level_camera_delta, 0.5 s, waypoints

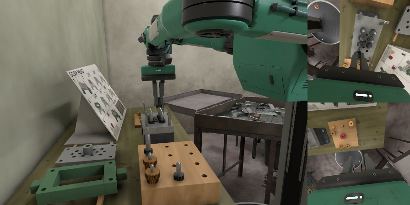R 35 93 964, -1 100 -1, -17 1 99, 36. L 11 168 702, 0 100 0, -99 0 -11, 8. Camera 1141, -1 24 97, 100 4 0

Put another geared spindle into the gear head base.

R500500500500500500500 L499516499500500500492
